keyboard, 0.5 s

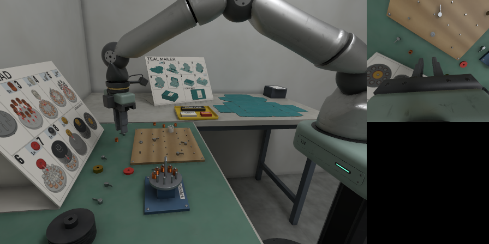R -191 259 614, 1 100 0, 71 0 -70, 22. Base. Camera 1133, 1 35 94, 100 -4 0

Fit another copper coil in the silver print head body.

> a36 f20 w39 q3
